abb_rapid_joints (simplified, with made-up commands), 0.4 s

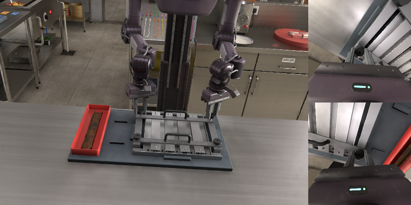R joints -3 3 -17 97 30 -94 -36, 422 -167 78, 0 0 -100, 39 -92 0, 29. L joints 0 -4 -2 93 -54 -95 88, 421 134 78, 0 0 -100, 53 -85 0, 28. Torso joints 905. Base. Camera 1433 -131 739, -85 2 -52, -2 100 7
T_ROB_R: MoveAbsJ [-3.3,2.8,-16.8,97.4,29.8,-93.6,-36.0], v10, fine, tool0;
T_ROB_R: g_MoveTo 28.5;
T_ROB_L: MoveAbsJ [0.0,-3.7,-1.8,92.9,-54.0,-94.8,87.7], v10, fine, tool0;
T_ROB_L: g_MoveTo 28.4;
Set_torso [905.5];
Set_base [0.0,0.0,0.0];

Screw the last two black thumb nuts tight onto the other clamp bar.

T_ROB_R: MoveAbsJ [-3.3,2.6,-16.7,97.0,29.7,-93.1,-36.1], v10, fine, tool0;
T_ROB_R: g_MoveTo 0.0;
T_ROB_L: MoveAbsJ [0.0,-3.2,-2.5,92.4,-53.7,-94.1,88.2], v10, fine, tool0;
T_ROB_L: g_MoveTo 0.0;
Set_base [-0.1,-0.1,0.0];
